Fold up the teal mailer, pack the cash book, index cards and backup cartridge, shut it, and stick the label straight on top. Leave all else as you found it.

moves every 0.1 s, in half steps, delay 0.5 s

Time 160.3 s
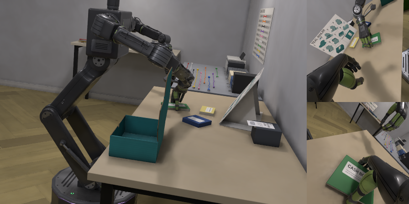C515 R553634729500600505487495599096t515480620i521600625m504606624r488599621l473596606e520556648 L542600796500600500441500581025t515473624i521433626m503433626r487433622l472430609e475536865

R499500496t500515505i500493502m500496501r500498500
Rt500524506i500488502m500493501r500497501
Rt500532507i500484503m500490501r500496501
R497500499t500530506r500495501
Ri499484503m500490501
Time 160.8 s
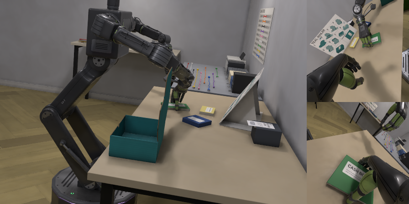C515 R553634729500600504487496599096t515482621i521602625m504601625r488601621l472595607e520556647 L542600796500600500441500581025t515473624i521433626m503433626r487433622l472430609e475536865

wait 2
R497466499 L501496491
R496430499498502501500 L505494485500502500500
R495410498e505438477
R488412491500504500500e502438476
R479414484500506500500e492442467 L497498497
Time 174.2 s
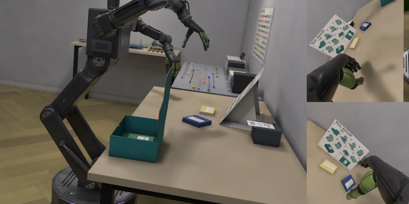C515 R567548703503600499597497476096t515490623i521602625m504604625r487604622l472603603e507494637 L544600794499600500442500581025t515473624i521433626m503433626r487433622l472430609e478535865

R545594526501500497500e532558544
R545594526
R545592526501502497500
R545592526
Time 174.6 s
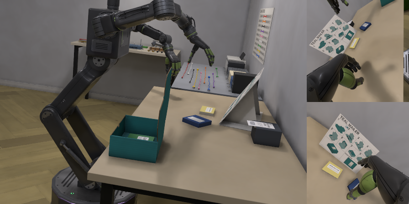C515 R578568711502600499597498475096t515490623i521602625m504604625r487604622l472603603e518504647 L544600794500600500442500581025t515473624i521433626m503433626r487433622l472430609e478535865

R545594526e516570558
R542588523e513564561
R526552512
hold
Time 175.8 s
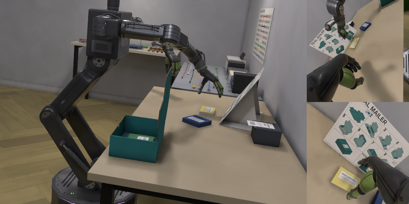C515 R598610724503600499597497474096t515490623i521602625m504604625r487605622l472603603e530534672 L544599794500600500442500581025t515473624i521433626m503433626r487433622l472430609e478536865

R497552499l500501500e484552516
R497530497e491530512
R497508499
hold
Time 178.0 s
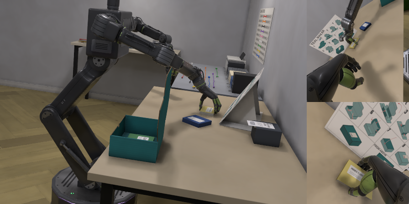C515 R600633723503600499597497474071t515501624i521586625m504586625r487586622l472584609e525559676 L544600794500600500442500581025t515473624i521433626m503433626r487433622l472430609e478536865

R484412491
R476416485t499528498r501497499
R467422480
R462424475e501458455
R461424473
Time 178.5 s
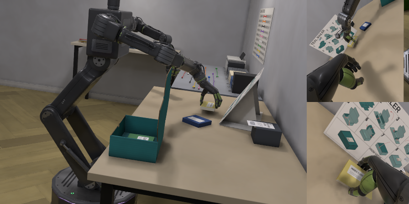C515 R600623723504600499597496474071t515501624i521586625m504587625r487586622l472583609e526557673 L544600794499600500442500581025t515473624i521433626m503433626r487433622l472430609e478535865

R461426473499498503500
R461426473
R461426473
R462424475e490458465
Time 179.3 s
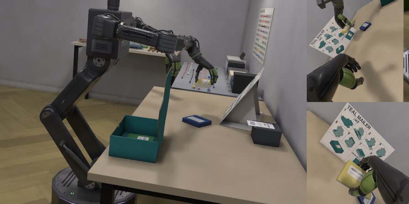C515 R587590714505600499597495475071t514501624i521586625m504587625r488587621l472583609e525540653 L544600794500600500442500581025t515473624i521433626m503433626r487433622l472430609e478536865

R461426473501498502500
R460430472
R459430468498498501500
R458432464
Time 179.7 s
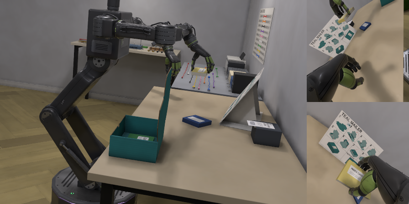C515 R579574709505600499597495476071t514501624i521586625m504587625r488587621l472583609e523531645 L544600794499600500442500581025t515473624i521433626m503433626r487433622l472430609e478537865

R455440456
R451448451
R450458443501498502500e455482450
R448468438t502527499e447486446
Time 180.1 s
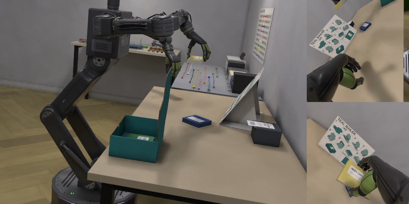C515 R571558703504600500597496476071t514501624i521586625m504587625r488587621l472583609e518522638 L544600794499600500442500581025t515473624i521433626m503433626r487433622l472430609e478535865

R449478433500498500500
R448486431500498500500
R450494431
R450498431501498502500
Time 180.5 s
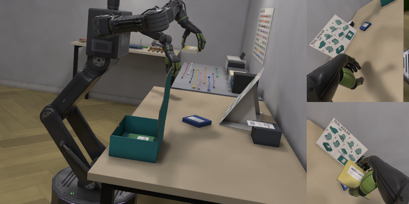C515 R561546694504600499597495477071t514501624i521586625m504587625r488587621l472583609e512517630 L544600794499600500442500581025t515473624i521433626m503433626r487433622l472430609e478535865

R450498431
R450498431501498502500
R450498431
R452498430500498500500
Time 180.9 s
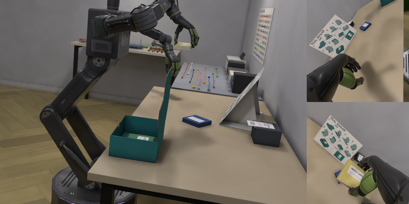C515 R550542679505600499598495479071t515501624i521586625m504587625r488586621l472583609e499516617 L544600794500600500442500581025t515473624i521433626m503433626r487433622l472430609e478536865

R452498430
R450498431500498500500
R451498433500498500500
R453498432501498502500
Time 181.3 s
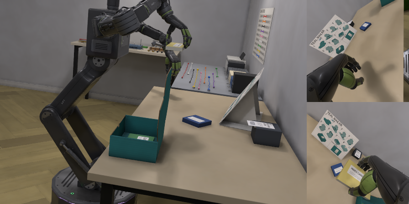C515 R539542664504600500598496480071t515501624i521586625m504587625r488586621l472583609e482521606 L544600794500600500442500581025t515473624i521433626m503433626r487433622l472430609e478536865

R453498432501498502500
R453498432
R453498432500498500500
R455500431
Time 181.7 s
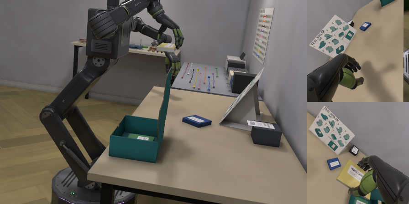C515 R529542648505600499598495481071t515501624i521586625m504587625r488586621l472583609e460526600 L544599794500600500442500581025t515473624i521433626m503433626r487433622l472430609e478536865

R456506431500498500500
R459512432500498500500e429520527
R462522433500498500500e433524528
R467532435500498500500
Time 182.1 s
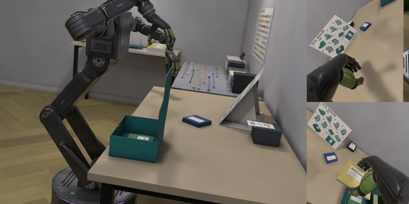C515 R518542633504600499598496483071t515501624i521586625m504587625r488586621l472583609e438530600 L543599794500600500442500581025t515473624i521433626m503433626r487433622l472430609e478536865

R474542437
R479552442500498500500
R486560448
R492564452
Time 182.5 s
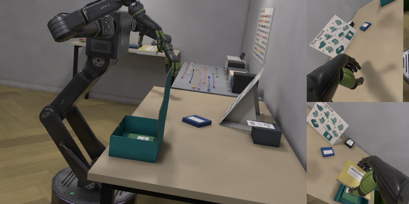C515 R508544617504600499599496484071t515501624i521586625m504587625r488586621l472583609e420534605 L543599794500600500442500581025t515473624i521433626m503433626r487433622l472430609e478536865

R495568457e481512513
R499570460
R499570460499500498500
R497570461
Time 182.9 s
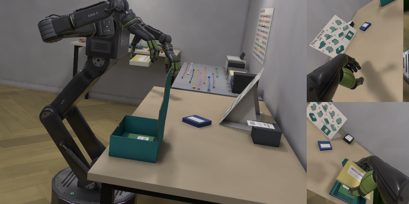C515 R502555604504600500599496486071t515501624i521586625m504587625r488586621l472583609e408537611 L543599794500600500442500581025t515473624i521433626m503433626r487433622l472430609e478535865

R497570461
R499570460500500500500e504512499
R499570460
R501570460
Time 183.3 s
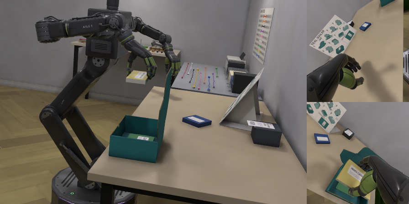C515 R501571594504600499599496486071t515501624i521586625m504587625r488586621l472583609e404538614 L543599794500600500442500581025t515473624i521433626m503433626r487433622l472430609e478536865

R501572461
R508568463
R524566472
R538564482t500527499m500493499r499496501e549506472
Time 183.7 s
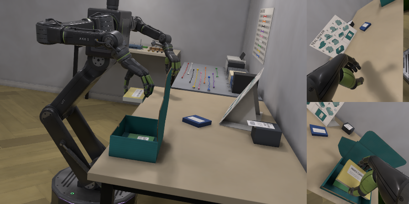C515 R500587585504600499599496486071t515501624i521586625m504587625r488586621l472583609e404540614 L543599794500600500442500581025t515473624i521433626m503433626r487433622l472430609e478535865

R533566492
R516568498
R505560502499500498500
R501552502
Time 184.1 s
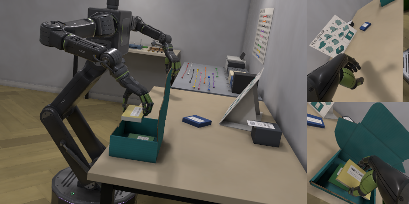C515 R501603576504600500599496486071t515501624i521586625m504587625r488586621l472583609e409541611 L543599794500600500442500581025t515473624i521433626m503433626r487433622l472430609e478535865

R501546502e528494488
R500540500e530490487
R498524501
hold
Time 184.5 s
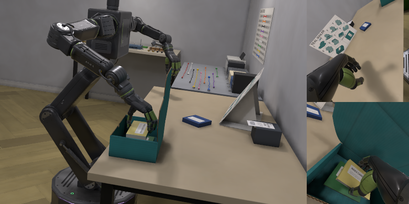C515 R507619574503600499599496487071t515501624i521586625m504587625r487586622l472584609e418541606 L543599794500600500442500581025t515473624i521433626m503433626r487433622l472430609e478536865

hold
hold
R502500499500500500500t499527498r501497500
hold
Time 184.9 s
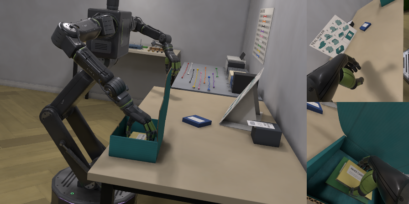C515 R507628574504600499599496487071t515501624i521586625m504586625r487586622l472584609e424540604 L543599794500600500442500581025t515473624i521433626m503433626r487433622l472430609e478536865

R500500500
hold
R500498500500500500500
hold
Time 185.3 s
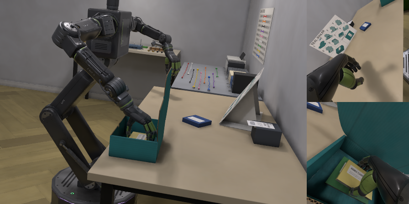C515 R507628574504600499599496487071t515501624i521586625m504586625r487586622l472584609e425540603 L543599794500600500442500581025t515473624i521433626m503433626r487433622l472430609e478536865

hold
hold
R500498500500500500500
hold
hold
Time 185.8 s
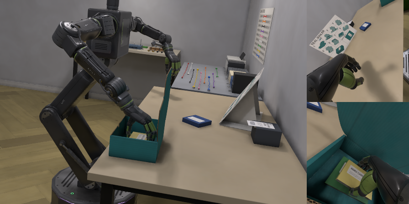C515 R507628574503600498599496487071t515501624i521586625m504586625r487586622l472584609e425540603 L543599794500600500442500581025t515473624i521433626m503433626r487433622l472430609e478536865

hold
hold
Rt499515501i500492500m500496500r500499500
Rt500501500i500499500m500499500r500499500
Rt500498500i500502500m500502500r500502500l500502500
Rt500497500i500504500m500504500r500504500l500505500
Rt500494500i500509500m500509500r500509500l500508499
Rt500496500i500508500m500508500r500508500l501508498
Rt501500500i500505500r500506499l500508497
Rt500503500
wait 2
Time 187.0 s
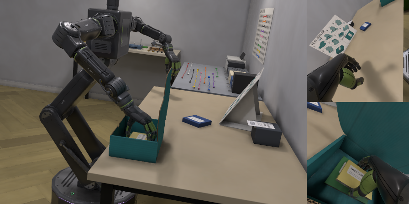C515 R507628574503600499599496487077t515498624i521589625m504589625r487589622l472588609e425540603 L543599794500600500442500581025t515473624i521433626m503433626r487433622l472430609e478536865

hold
R498458505504500499500t500491499i500506500m500510500r500510500l500507496e482488504
R494416508t500482495i500520493m500519495r501518496l501515491
R484398510t498483494i500519492m500518494r501516495
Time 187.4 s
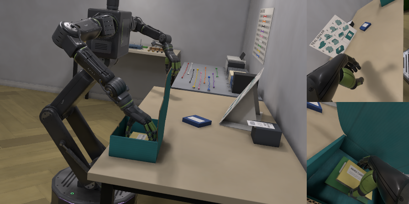C515 R507628574503600499599496487084t515497624i521596625m504596625r487596622l472597606e425540603 L543599794500600500442500581025t515473624i521433626m503433626r487433622l472430609e478536865

R475398509t498488494m500512494r500511495
R465404515t500494496r500506496
R459408523l499504497
R473408531502504499500r500502499l499504497e453492529
R490404537503506501500t501500500e467492522
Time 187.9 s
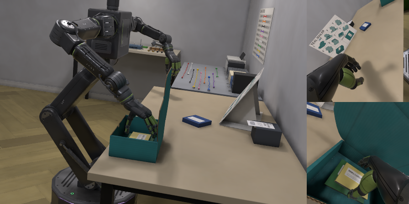C515 R507619575504600500599496487096t515489623i521604625m504605625r487606621l472601604e421537605 L543599794500600500442500581025t515473624i521433626m503433626r487433622l472430609e478536865

R500402542501504502500e477488514
R505402543501504502500e486488509
R505406543501506502500
R504404541500506500500
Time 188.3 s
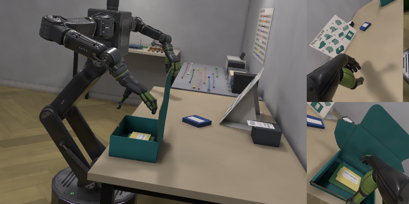C515 R499598578504600500599496486096t514477617i521617618m504617619r488617615l473611597e408534611 L543599794500600500442500581025t515473624i521433626m503433626r487433622l472430609e478536865

R503404544503504501500
R505404543503504501500
R510408547501506502500e524492483
R519414555501510502500e536494475
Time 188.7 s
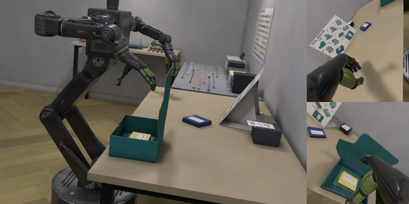C515 R498577587504600500598496482096t515477617i521617618m504617619r488618615l472614595e402532615 L543599794500600500442500581025t515473624i521433626m503433626r487433622l472430609e478535865

R531426563498512501500
R542438570498514501500
R553458577501516502500
R562476580501516502500
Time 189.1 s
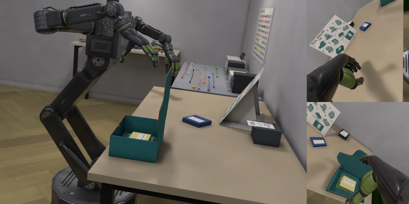C515 R498555596504600500597496478096t515477617i521617618m504617619r488618615l472614595e402529615 L543599794500600500442500581025t515473624i521433626m503433626r487433622l472430609e478535865

R568488580500516500500
R570494577500518500500
R570496577500518500500e678520488
R569498582498518501500e668502507 Le503494501
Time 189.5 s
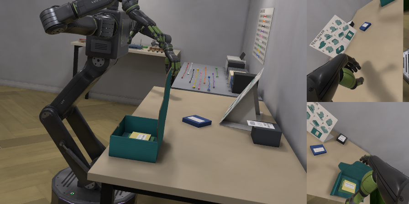C515 R504539610504600499595495469096t515477617i521617618m504617619r488618615l472614595e413527608 L543599794500600500442500581025t515473624i521433626m503433626r487433622l472430609e478536865

R569500582498518501500e643478522
R568504580498518501500e617458531
R567512576500516500500e594448537
R566524572499516498500e580450540
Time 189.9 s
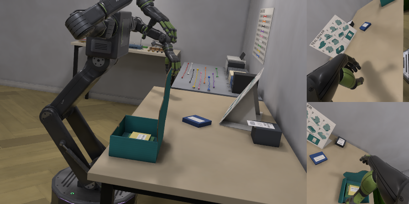C515 R519535627504600499590496457096t515477617i521617618m504617619r488618615l472614595e444529599 L543599794500600500442500581025t515473624i521433626m503433626r487433622l472430609e478536865

R564544560499514498500e567462540
R562562548500512500500e552472535
R553576536502510499500e537478527
R547586524501508497500e531494521
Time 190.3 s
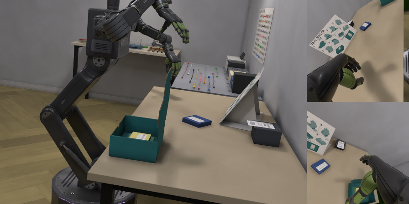C515 R534536645503600499583496445096t515477617i521617618m504617619r488618615l472614595e476525603 L544600794499600500442500581025t515473624i521433626m503433626r487433622l472430609e478535865

R539592516501506497500e531520517
R536596513e533538516
R537598510502502499500e530544513
R537596508502504499500e532546518
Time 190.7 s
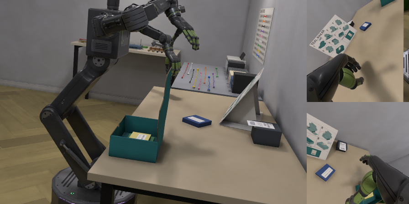C515 R549545659503600497577496436096t515477617i521617618m504617619r488618615l472614595e491516612 L544600794500600500442500581025t515473624i521433626m503433626r487433622l472430609e478535865

R536596511502504499500e534548524
R536596511e533548527
R537596510501504497500e530556525
R537596510e527560529
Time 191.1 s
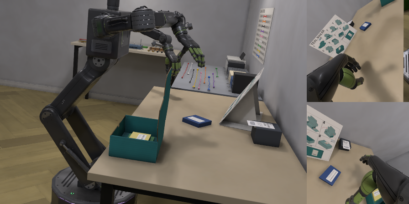C515 R559565664503600497574496433096t515477617i521617618m504617619r488618615l472614595e499519616 L544600794500600500442500581025t515473624i521433626m503433626r487433622l472430609e478536865

R536596511500504500500
R535586509
R521556505
R504518501501502497500
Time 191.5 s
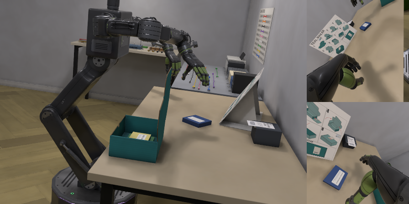C515 R568587667503600498572496431096t515477617i521617618m504617619r488618615l472614595e506529621 L544600794500600500442500581025t515473624i521433626m503433626r487433622l472430609e478535865

hold
hold
hold
hold
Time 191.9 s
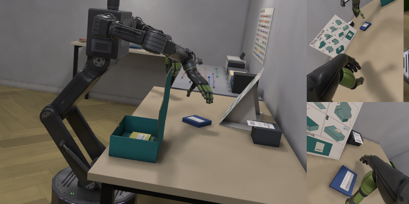C515 R577608669503600497570496429096t515477617i521617618m504617619r488618615l472614595e512541629 L544600794500600500442500581025t515473624i521433626m503433626r487433622l472430609e478535865

R499498496
R497498497
hold
hold
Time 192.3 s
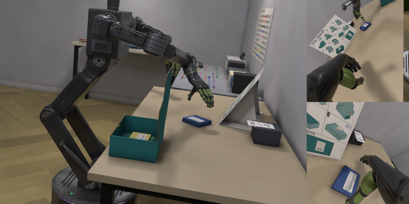C515 R577610670504600498570496428096t515477617i521617618m504617619r488618615l472614595e513542630 L544599794500600500442500581025t515473624i521433626m503433626r487433622l472430609e478536865

hold
R502532493501498502500t500498499i500502499m500502499r500501499l500501499
R506564487e504526511
R505570490i500501499
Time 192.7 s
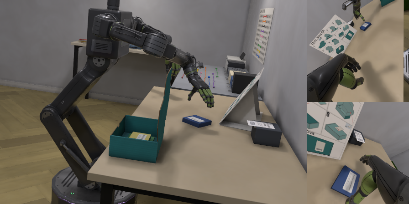C515 R577610669504600498570496428096t515477617i521617618m504617619r488618615l472614595e512542629 L544600794500600500442500581025t515473624i521433626m503433626r487433622l472430609e478535865

R504558492500500500500
R499552496
R499544498
R499542498
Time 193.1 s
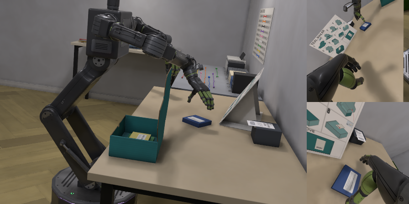C515 R578615669503600498570497429096t515476617i521617617m504618618r488618615l472615595e512544630 L544600794500600500442500581025t515473624i521433626m503433626r487433622l472430609e478535865

R497540499
R497524499
hold
hold
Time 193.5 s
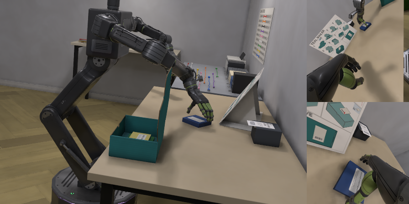C515 R579629668502600498570497429096t515475616i521618616m504619618r487619614l472614595e513550632 L544600794500600500442500581025t515473624i521433626m503433626r487433622l472430609e478535865

hold
Rt500508505i500490507m500488507r500488507l500489508
Rt500512507i500489507
Rt500513507i500487507m501487507r500488506l500489508
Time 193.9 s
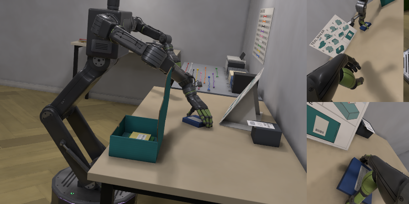C515 R579635667502600498570497429096t515475616i521618616m504619618r487619614l472614595e513555634 L544600794500600500442500581025t515473624i521433626m503433626r487433622l472430609e478535865

R496504499t500499498i500484504m501484504r500488502l500490506
R496504499i500498501m501484503r500489501
R496504499m500485502r500488500
Ri500505499r500495500l500503499
R494502502r500501500
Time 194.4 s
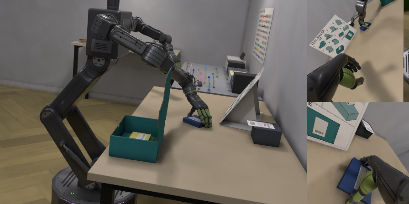C515 R579634667503600498570496429096t515478619i521610622m503615622r488609620l472605602e513555634 L544599794500600500442500581025t515473624i521433626m503433626r487433622l472430609e478535865

hold
R494502500t500499499m500491501
R494502500t500497498
R496500499t500495497m500492501
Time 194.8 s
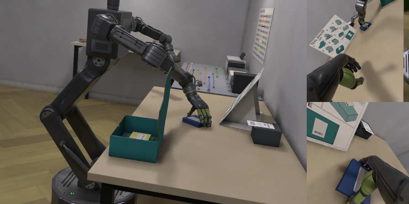C515 R579634667503600497570495429096t515476616i521607624m504607624r487596621l472597606e513555634 L544600794499600500442500581025t515473624i521433626m503433626r487433622l472430609e478535865

Rm500492501
Rt500497498
Rm500493501
Rt500499499m500493501
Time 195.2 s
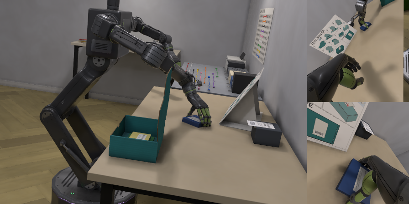C515 R579634667503600497570495429096t515474615i521608623m504602624r487599622l472599605e513555634 L544600794500600500442500581025t515473624i521433626m503433626r487433622l472430609e478535865

R494500502t500506503i500494502m500496501r500499500l500499501
Rt500514507i499489503m500494501r500497500
R496500499t501519510i499485504m500492501r500496501
Rt500514507i500491502m500492500l500501500
Rt500509504i500496501r500497500
Rt500505502i500498501m500494500r500499500
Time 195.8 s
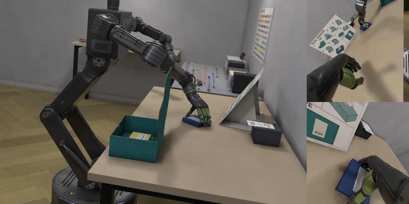C515 R579633667503600497570496429096t515469612i521608623m504597625r487599622l472599605e513554634 L544600794500600500442500581025t515473624i521433626m503433626r487433622l472430609e478535865

Rl500499501
Ri500497501r500498500l500499501
hold
hold
Rt499506503m500495500l500499501
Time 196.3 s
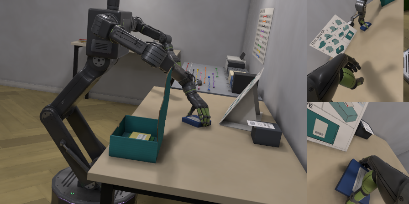C515 R579633667503600497570496429096t515475615i521600626m504596625r488596622l472598606e513554634 L544600794500600500442500581025t515473624i521433626m503433626r487433622l472430609e478535865

hold
hold
Rl500501499
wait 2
R496498499t500503502i500498501m500498500r500499500l500499501
R494498502t500499500i500499500m500499500r500499500l500499501
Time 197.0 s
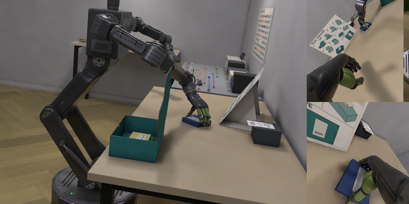C515 R579633667503600497570496429096t515474615i521602626m504596625r487596622l473595607e513554634 L544600794500600500442500581025t515473624i521433626m503433626r487433622l472430609e478535865

R493498505t500498498i500502500m500502500r500502500l501499501
R492498507t500498498i500504499m500504500r500504500l500503499
R491500505
R493500505t500499499
R494500502t500503502
